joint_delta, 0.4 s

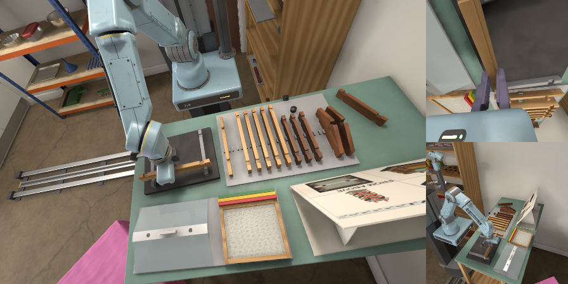R joints 13 32 7 106 -18 49 -109, 551 -71 86, 1 0 -100, -100 -5 -1, 11. Torso joints 497. Base. Camera 821 139 650, -51 -11 -86, 11 98 -19

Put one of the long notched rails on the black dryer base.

R502510502504505488503489 B500500500
